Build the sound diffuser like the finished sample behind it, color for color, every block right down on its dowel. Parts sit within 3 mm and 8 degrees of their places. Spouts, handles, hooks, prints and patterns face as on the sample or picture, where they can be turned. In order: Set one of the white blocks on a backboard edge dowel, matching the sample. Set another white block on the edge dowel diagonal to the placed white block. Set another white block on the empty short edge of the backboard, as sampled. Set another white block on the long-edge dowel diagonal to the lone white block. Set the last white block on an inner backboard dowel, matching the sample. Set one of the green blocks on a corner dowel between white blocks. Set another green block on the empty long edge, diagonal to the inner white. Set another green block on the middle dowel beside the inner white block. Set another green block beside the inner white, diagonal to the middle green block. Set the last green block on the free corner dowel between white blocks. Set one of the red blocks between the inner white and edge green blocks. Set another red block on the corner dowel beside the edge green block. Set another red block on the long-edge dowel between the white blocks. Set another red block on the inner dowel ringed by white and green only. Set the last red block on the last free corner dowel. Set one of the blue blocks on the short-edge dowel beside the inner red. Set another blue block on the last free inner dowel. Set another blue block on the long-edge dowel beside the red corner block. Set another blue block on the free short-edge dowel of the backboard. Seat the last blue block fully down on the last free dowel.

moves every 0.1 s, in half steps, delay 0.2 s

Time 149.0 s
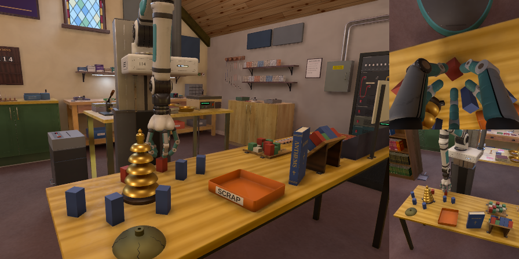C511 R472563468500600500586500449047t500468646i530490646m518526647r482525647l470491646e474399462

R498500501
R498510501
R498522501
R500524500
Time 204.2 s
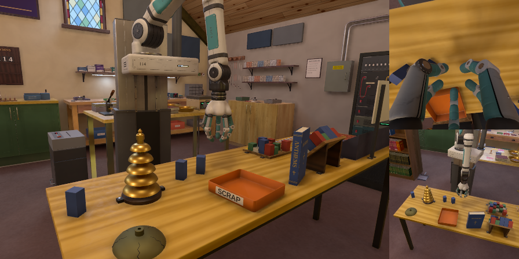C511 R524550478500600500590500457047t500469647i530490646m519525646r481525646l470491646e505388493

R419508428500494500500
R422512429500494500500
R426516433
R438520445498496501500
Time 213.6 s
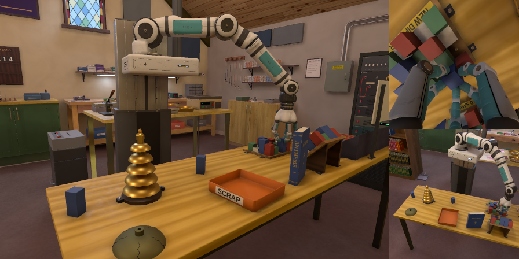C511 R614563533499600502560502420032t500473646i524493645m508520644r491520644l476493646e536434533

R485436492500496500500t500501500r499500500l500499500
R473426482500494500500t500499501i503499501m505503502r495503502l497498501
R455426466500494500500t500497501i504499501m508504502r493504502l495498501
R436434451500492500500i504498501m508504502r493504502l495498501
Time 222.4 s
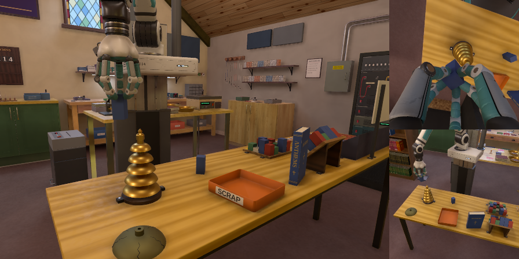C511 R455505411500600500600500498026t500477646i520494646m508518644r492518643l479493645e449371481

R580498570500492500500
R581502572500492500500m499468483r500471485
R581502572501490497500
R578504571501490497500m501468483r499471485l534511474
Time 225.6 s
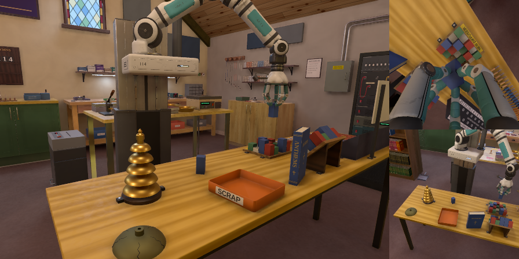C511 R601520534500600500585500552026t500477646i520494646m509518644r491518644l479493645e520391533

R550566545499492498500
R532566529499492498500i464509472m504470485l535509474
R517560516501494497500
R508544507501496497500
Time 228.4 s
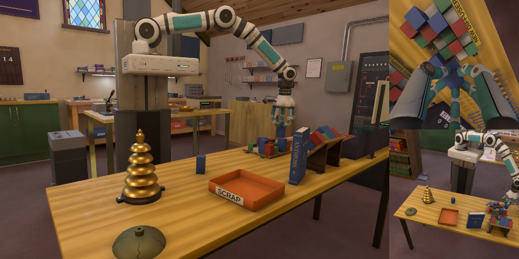C511 R615548547499600500579501561026t500477646i520493646m509518644r490518644l479493645e534424541

R499512498i464508472m504472487
R497514499
R497516499
R496516500
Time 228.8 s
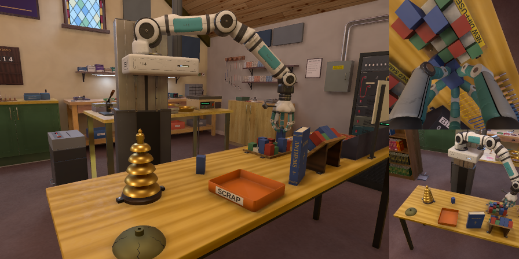C511 R615554546499600500579501561026t500477646i520493646m509518644r490518644l479493645e535428540

R496514500
R496512502
R496508502
R496510502
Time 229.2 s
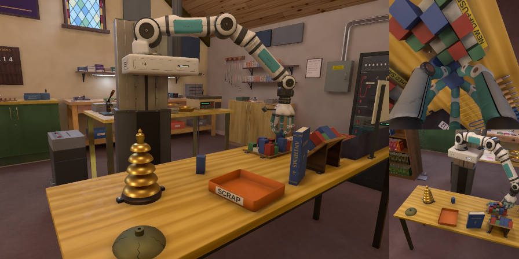C511 R615558546499600500579501561026t500477646i520493646m509518644r490518644l479493645e535432540

R496514502
R496516500
R497518499
R496526500i464507472r495475489l535506473
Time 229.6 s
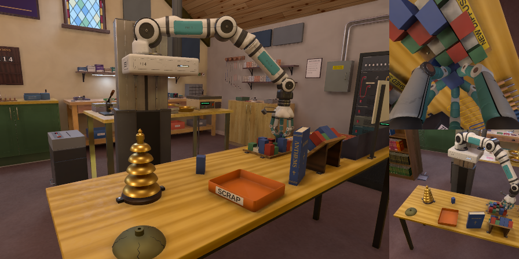C511 R615561546499600500579501561026t500477646i520493646m509518644r490518644l479493645e536434540

R494532501
R493532499
R493528499t500527484i466512475m485473478r515475479l532512477
hold
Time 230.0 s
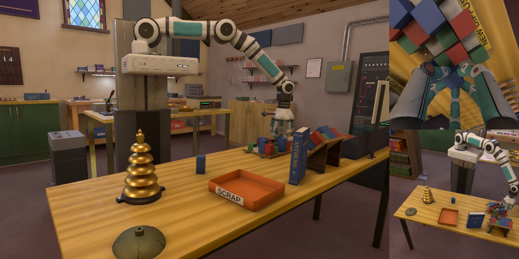C511 R615563546499600500579501561026t500476646i520493646m509518644r491517644l479492645e536437541

hold
hold
R496518500t500514493i481506489m493485491r507486491l518506490
R496512500t500499500i499500500m500499500r500500501l500500501
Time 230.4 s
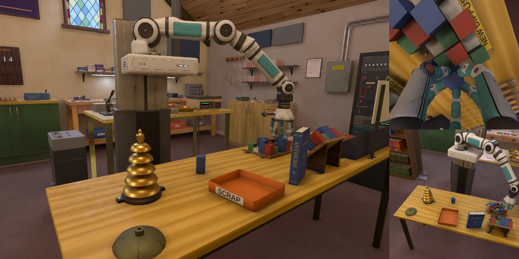C511 R615564546499600499579501561026t500477646i520494645m507518643r493518643l479493645e536438541

R496506500i500499500m501500500r499500500
R496502500i500499500m501500500r499500500l499500500
R496500500t500500499m501500500r499500500l499500500
R496498500i500500499m501501500r499501500l499500500
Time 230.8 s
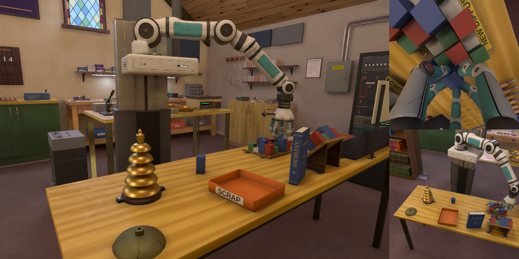C511 R615563546499600499579501561028t500474646i522494646m507519644r493519643l478493645e536438541

R497496499t500498499i502499499m502502500r497502500l497499500
R497492499m502502500r497502500
R497476499
R496462500501500497500t500500501i502499501m503502501r498501501
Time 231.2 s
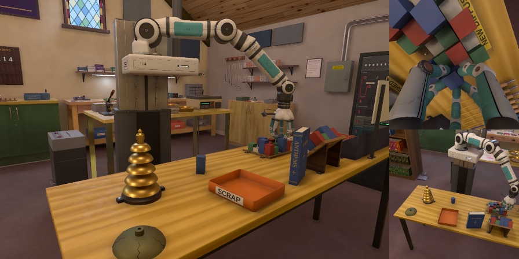C511 R615563546499600500579501561031t500473646i523494646m508521644r491520643l476492645e536437541

R491460495t500499501i503498501m505502502r496501502l498499501
R484462490t500497501i505498501m507503502r494503502l496499501
R473470482m506503502r494504502
R464476475i503499500m504502501l497499501
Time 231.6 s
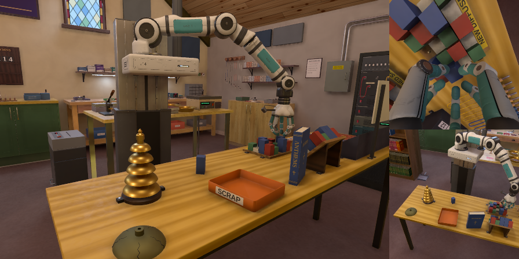C511 R615557546500600500579500561036t500472646i525492646m511522645r488522644l474492645e535430540

R467484478t500499500m503502501r497502501
R477490484t500499500m502501500
R487496491
hold
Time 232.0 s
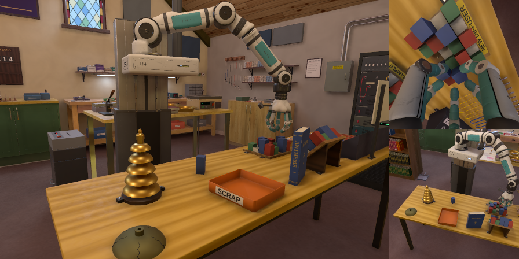C511 R609552541500600500579500561045t500469646i529491646m517525646r483525646l471491646e533420538

Rl499500500
hold
Ri501499501
Rt500492503i512496503m505507503r495507503l489496503
Rt500476505i538487505m516522505r484522505l462488505
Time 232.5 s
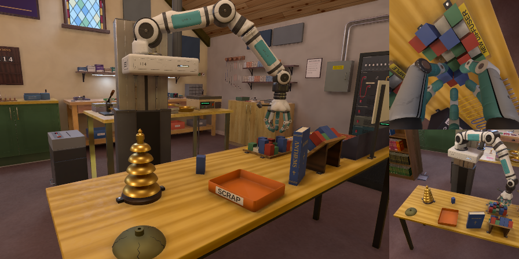C511 R607552540500600500579500561047t500468646i530491646m519526646r482525646l470490646e533418537

Rt500457503i563480495m524533503r475534503l437479496
Rt500454499i568478482m529540498r471540498l432478482
Rt500464495i548484479m521529495r479529495l452484479
Rl475492484
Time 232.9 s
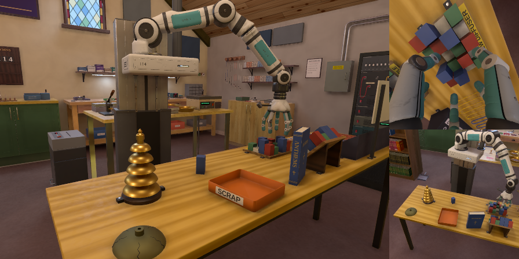C511 R607552540500600500579500561108t500437652i575476650m536550652r464550652l425476651e533418537

Ri510497492l489496491
Ri505499495
Ri503499497
R495496498t500506500m499499500r501499500
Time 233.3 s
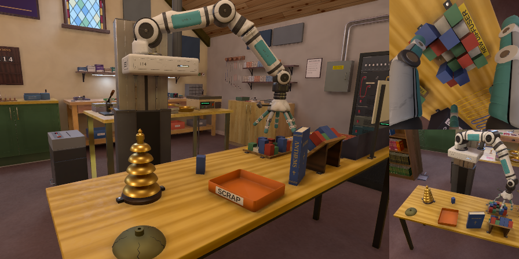C511 R607552540500600500579500561158t500410647i611464631m552572647r448572647l389464631e533418537

R484496490500498500500t500511500m497496500r503496500
R473496480500494500500t500512500m495493500r505493500
R461496470500492500500t500510500m494492500r506492500
R451494463500490500500t500507500m494491500r506491500
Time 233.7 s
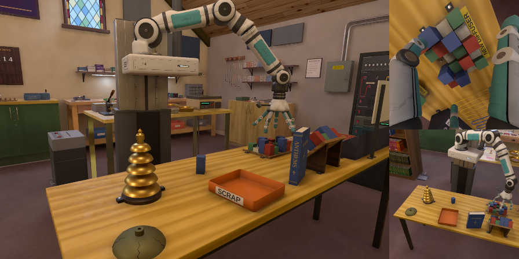C511 R605551538500600500578500562153t500418647i610464632m550570647r450569647l388463630e533417537

R441494455500488500500t500505500m494491500r506491500
R434494450500486500500t500504500m494491500r506491500
R430494447500484500500t500505500m493491500r507491500
R428494448500484500500t500506500m493491500r507491500
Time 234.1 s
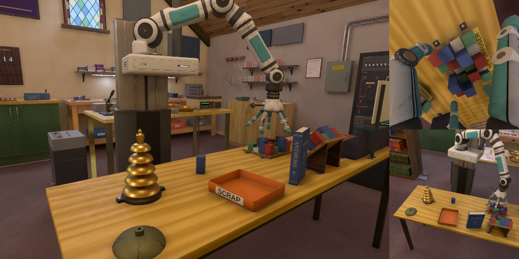C511 R594551530500600500573500569130t500427647i610464632m543559647r457559647l388463630e530410532

R428494446498486501500t500507500m493491500r507491500
R428494446498486501500t500507500m493491500r507491500
R428496446500484500500t500508500m493491500r507491500
R428496446500484500500t500508500m493490500r507490500
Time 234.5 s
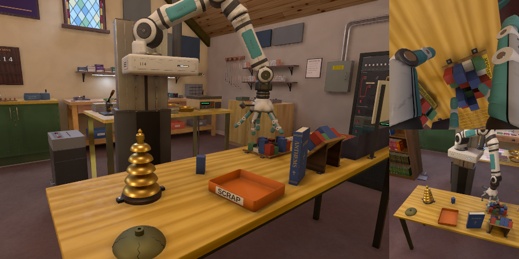C511 R579550518500600500564500577107t500434647i610464632m535548647r465548647l388463630e526401525

R428496446498486501500t500508500m493490500r507490500
R428498446498486501500t500508500m493490500r507490500
R428498446500484500500t500509500m493490500r507490500
R428500446500484500500t500510500m493490500r507490500
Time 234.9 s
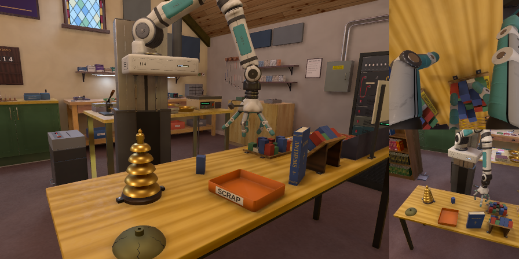C511 R563549506500600500555500584083t500444647i610464632m527537647r473537647l388463630e521395517

R428500446500484500500t500511500m497495500r503495500
R428502446498486501500t500511500m497495500r503496500
R428504446498486501500t500512500
R428504448500484500500t500503499m499498499r501498499
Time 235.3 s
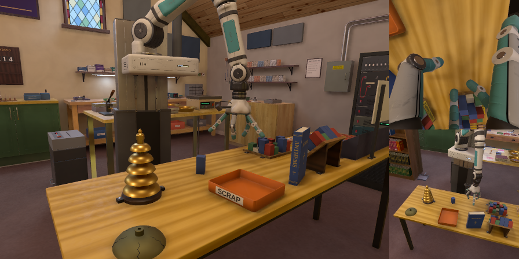C511 R547550494500600500544499590059t500456647i610464632m520528647r480528647l388463630e515391508

R428504448500484500500t500507497i501500499m495494497r505493497l501501501
R429504445498486501500t500502500i503499497m499500500r501499500l499500499
R428508446498486501500t500503501l499500499
R430510447500486500500t500502501r498503501
